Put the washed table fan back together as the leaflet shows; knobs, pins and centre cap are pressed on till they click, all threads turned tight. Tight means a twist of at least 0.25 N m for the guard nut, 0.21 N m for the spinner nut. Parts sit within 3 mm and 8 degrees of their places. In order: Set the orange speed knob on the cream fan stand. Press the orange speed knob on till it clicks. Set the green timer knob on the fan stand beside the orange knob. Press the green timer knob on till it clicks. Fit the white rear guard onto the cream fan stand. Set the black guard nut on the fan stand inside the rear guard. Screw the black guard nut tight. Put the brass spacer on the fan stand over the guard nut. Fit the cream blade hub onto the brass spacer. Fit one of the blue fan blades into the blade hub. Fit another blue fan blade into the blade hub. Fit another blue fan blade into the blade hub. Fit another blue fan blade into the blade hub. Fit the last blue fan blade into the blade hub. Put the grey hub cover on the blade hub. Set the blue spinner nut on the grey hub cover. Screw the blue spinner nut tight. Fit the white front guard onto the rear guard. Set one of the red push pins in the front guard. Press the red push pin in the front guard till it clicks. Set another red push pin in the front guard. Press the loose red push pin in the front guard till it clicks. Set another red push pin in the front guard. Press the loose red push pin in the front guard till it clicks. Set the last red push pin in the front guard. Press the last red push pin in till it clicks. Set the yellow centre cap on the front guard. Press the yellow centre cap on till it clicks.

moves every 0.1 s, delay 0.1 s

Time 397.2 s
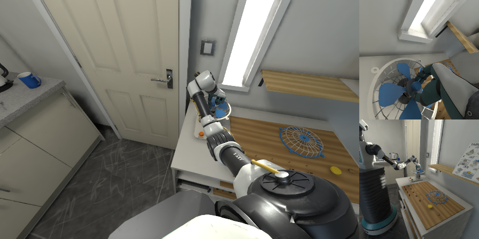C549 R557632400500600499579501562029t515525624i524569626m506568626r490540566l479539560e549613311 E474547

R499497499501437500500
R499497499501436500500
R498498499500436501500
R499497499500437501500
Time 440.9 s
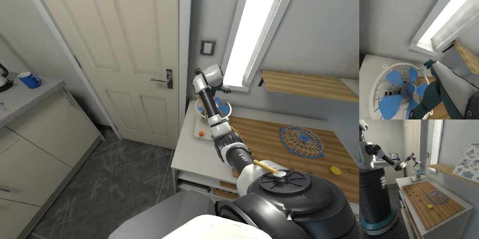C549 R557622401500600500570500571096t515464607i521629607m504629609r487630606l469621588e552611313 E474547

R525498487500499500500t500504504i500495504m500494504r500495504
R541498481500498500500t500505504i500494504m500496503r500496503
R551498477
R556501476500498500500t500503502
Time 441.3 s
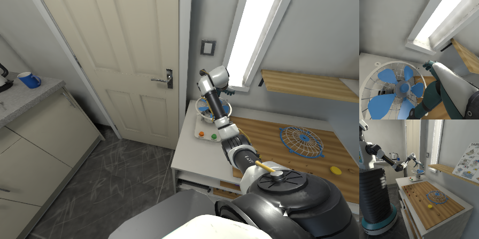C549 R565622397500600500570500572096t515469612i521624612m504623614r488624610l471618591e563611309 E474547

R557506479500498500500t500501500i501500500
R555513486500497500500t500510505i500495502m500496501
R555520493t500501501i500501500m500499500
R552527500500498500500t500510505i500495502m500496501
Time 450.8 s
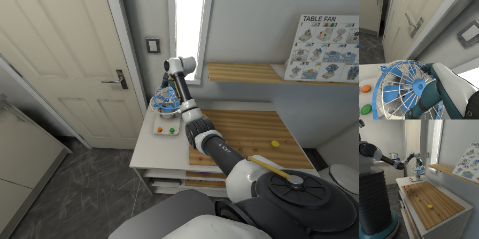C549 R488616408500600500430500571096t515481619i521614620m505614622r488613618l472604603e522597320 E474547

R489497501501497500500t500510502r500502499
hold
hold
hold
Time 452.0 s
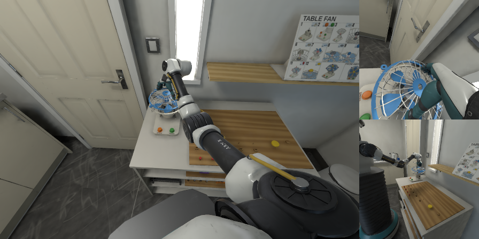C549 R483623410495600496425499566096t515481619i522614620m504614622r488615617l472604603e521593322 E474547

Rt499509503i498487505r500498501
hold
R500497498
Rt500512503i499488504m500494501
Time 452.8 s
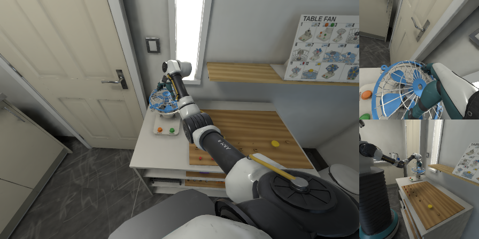C549 R483624410495600496425499566096t516481619i522614620m504614622r487613618l472604603e521594322 E474547

R499509498
R499507498
R500506499
R499504499
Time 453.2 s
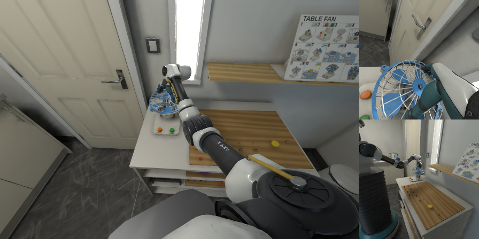C549 R483628410495600497426498567096t516482619i522614620m504614622r487612618l472604603e521596321 E474547

Rt497509502m501492502r501498501
hold
R500498498
hold
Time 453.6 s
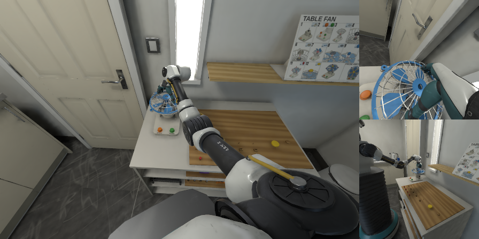C549 R483629410495600497426499567096t515481619i522614620m504614622r487612619l472604603e521596321 E474547

Rt499508502i498490503m501494501
Rt499502501i499497502m500498501r500499500
Rt500499499i500501499m500501499r500501499l500501499
Rt500497498i500503498m500503498r500504498l500503498
Rt500495497i500506495m500505496r500506497l500504497
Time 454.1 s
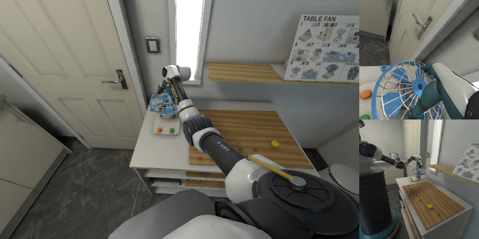C549 R483629410495600497426499567096t515479618i521615620m504616621r487613618l473603603e521596321 E474547

Rt502493496i500508493m500506495r500507495l500511492
R500499498500500499500t498494496i500508492m500504497
Rt499498498i500502496m500501498
R499496498t499501500i500499500m500499500
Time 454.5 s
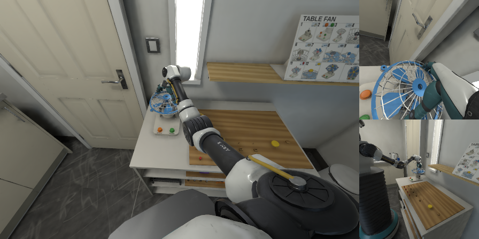C549 R483629410496600497426499567096t515472614i521622613m504621617r487620613l473612597e521596321 E474547

R499487499i500497502l499504496
R499477499l499504496
R499469499i500499501
R500469498l499504497
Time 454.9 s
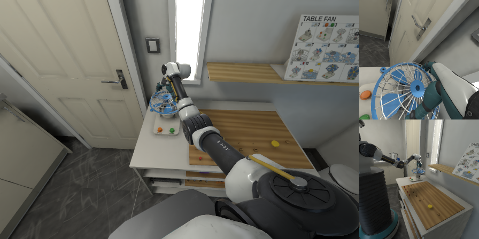C549 R483623410496600497426499567096t515474615i521620615m504620617r487620613l473613596e521594322 E474547

R500478498
R500489498
hold
hold
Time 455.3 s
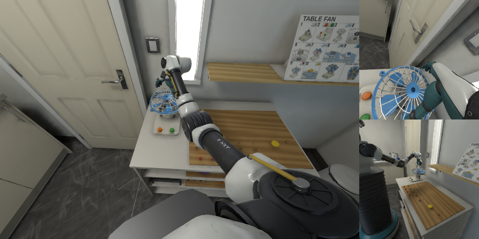C549 R483618410496600497426499567096t515474615i521620616m504620617r487620613l472616593e520592323 E474547

hold
Rt500502502i500498502m500499501r500498501
Rt500505504i501494505m501496503r500476506l500493505
Rt500510506i502489507m502491506r501438494l502462513
Rt501511506i502488507m502489507r502427466l506431496
Rt502509504m501490505r503448450l507434463
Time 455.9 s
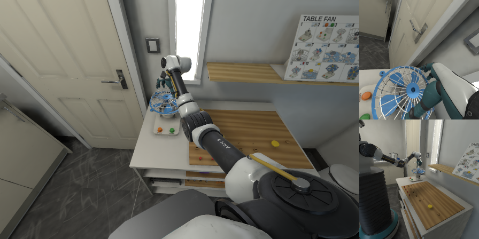C549 R483618410496600497426499567096t515482621i523610622m506612623r488559607l475575607e521592323 E474547

Rt500505503r501481461l503464456
Rr501496486l501492470
Rr500500498l500500490
R501498496500499500500t499507501i500492501m500493500r501500497l501500496
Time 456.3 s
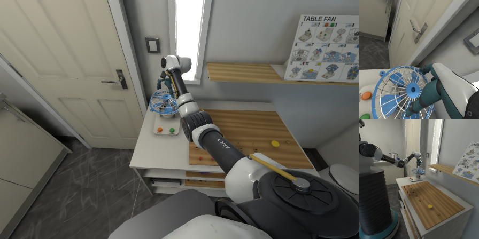C549 R483618410496600497426499567096t515487623i523606624m506606625r490540570l478539563e521592323 E474547

R508498485500493500500t500516502i500485501m500487500
R517498470501485500500i500486501m500487501r500500497
R527498455501477500500i500488500m500487500
R533498445501472500500t500505500i500488500m500488500
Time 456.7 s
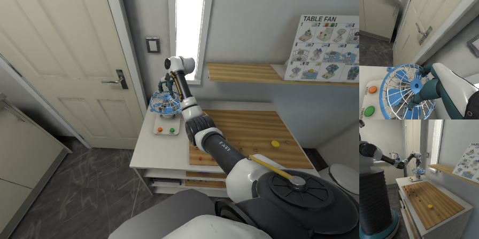C549 R488618401496600497416498555073t515503626i523589626m506591625r490540566l479539560e527600320 E474547

R537500440500469499500t500501499i500489500m500488500
R537502439500468499500t500501498i500489500m500488500
R535507440500467499500t500508499i500488500m500488500
R534512441500467499500t500509500i500488500m500488500
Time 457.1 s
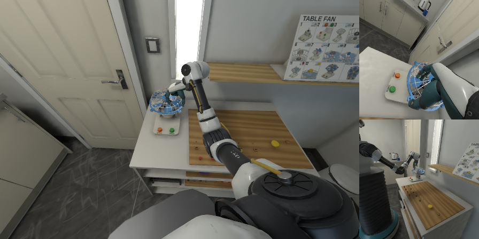C549 R502619380498600498402499518054t515507625i523575626m506576625r490540566l479539560e546610314 E474547

R534519443500469499500t500511500i500494500m500495500
R533525444500472500500t500511500i500496500m500495500
R532532446500474500500t500511500m500497500
R531538448500474500500t500504500m500499500
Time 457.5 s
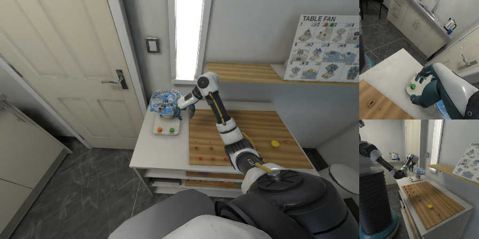C549 R513626363500600499401500485035t515519625i523568626m506569625r490540566l479539560e562613307 E474547

R529541451500475500500t500504499i500497499m500496499r500500499l500500499
R528542452500475500500t500505500i500499500m500499500r500500499
R528542453500476500500t500506499i500498499m500498499
R527541454500476500500t500510498i500496499m500497499r500501498l500500498
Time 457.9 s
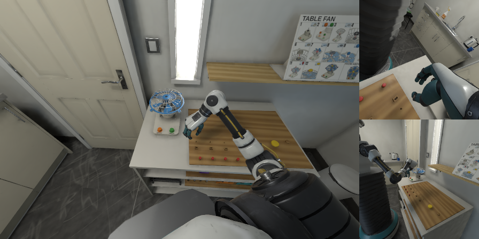C548 R525644343500600500413500451025t515526624i523565625m506566625r490540566l478539559e584615292 E474547

R524537459500479500500t500501500i500501500m500501500r500500501l500500501
R519530467500483500500r500500501
R512517481500490500500
hold
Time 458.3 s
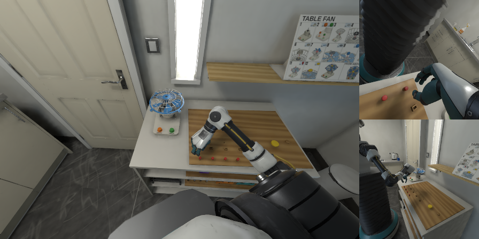C548 R533656330500600500426500433024t515528624i523566625m506566625r490540566l478539560e591614283 E474547

R500500498
hold
hold
R499508500
R499518500
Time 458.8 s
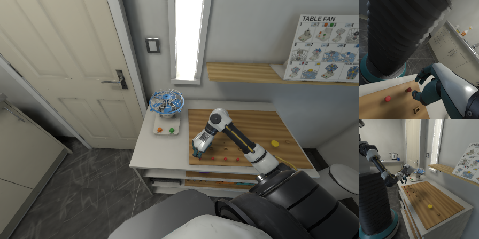C548 R533656330500600500427500432024t515527624i523566625m506567625r490540566l478539560e591614283 E474547

R499524500
R499522500
R499519500
R499516499
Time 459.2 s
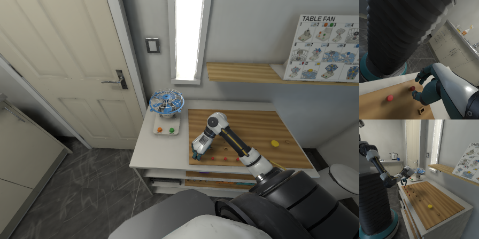C548 R533665330500600500426500432024t515527624i523566625m506567625r490540566l478539560e585620280 E474547

R499511499
hold
hold
Rt500505500i500496500m500496500
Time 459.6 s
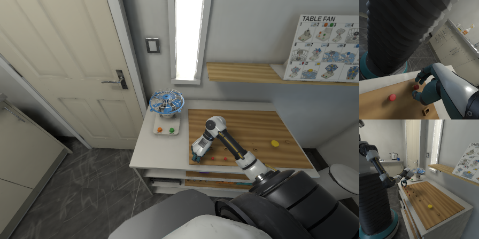C548 R533669330500600500426500432024t515527624i523566625m506567625r490540566l478539560e584621279 E474547

hold
Rt500505500i500496500m500496500
Rt500504500i500496500m500496500
Rt500504500i500496500m500496500
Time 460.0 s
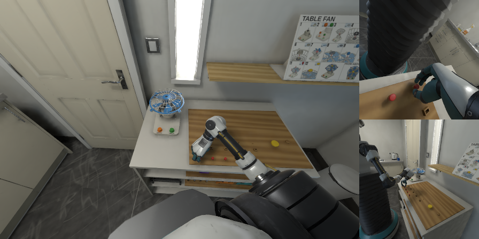C548 R533669330500600500426500432014t515533624i523561625m506562625r490540566l478539560e584621279 E474547

Rt500504500i500495500m500496500
Rt500499500i500495500m500496500
Ri500495500m500496500
Ri500500499m500496501
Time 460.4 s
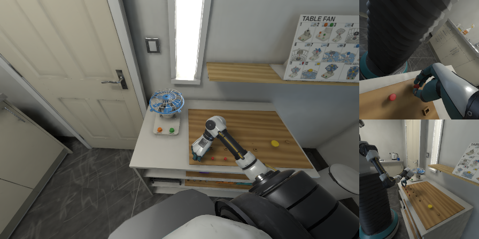C548 R533669330500600500426500432009t515533625i524557626m506557625r490540566l478539560e584621279 E474547

Ri500501500m500496501
Rm500495500
Rt500505499i500498500m500499499l501500499
Rt500508498i499496499m500499498r500500497l501500497
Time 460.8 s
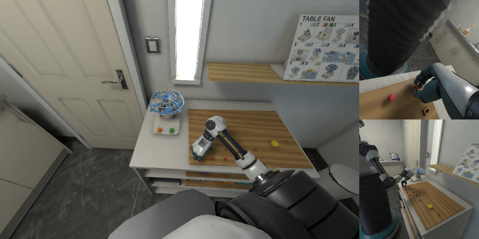C548 R533669330500600500426500432008t516532625i524557626m506553626r490540566l478539560e584621279 E474547

Rt500506498m500500498
Rt500505499m500498499r500500497
Rt500505499i500496499m500497499r500500497l500501498
Rt500506499m500496499l500501498
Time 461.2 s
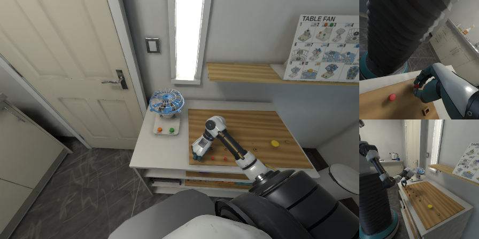C548 R533669330500600500426500432007t515534624i523556625m506555625r490540563l479539557e584621279 E474547

Rr500501498l500501498
Rr500501498l500501498
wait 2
Rr500501499
R499499501
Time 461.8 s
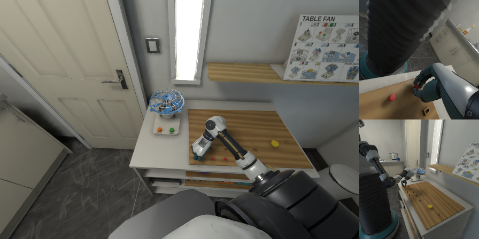C548 R533669330500600500426500432006t515534625i524555626m506554625r490541560l478541554e584621279 E474547

hold
hold
hold
R499491499
